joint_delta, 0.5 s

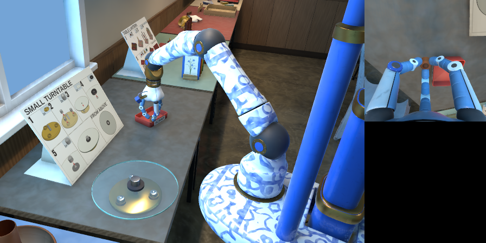R joints 17 45 -5 78 4 55 15, 589 -190 85, 3 -1 -100, 79 -61 3, 18, tips 0 -16 146, 15 9 147, -16 9 146. Torso joints 508. Base. Camera -69 815 770, 39 -77 -51, -87 -48 6

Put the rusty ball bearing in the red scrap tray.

R573694505133505650439485t500509496i489493494m511494494 B500500500
